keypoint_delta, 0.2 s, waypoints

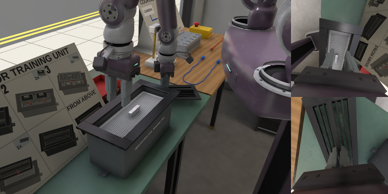R 95 499 880, 1 100 -1, 9 -1 -100, 12. L -55 348 554, -1 100 0, -86 -1 51, 34. Base. Camera 549, 2 52 85, 100 -4 0

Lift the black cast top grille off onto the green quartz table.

R501518500500500488498500511 L500499500501501500501501500 B500500500
